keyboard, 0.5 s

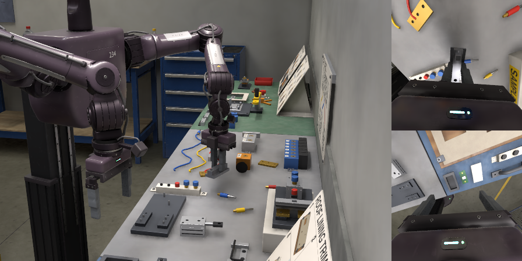R -194 482 960, 0 100 0, -43 0 -90, 110. L 72 598 1451, 0 100 0, 79 0 -61, 20. Base. Camera 694, 0 31 95, 100 1 0

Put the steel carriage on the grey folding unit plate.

R> s1 L> a53 r2 s57 e42 x20
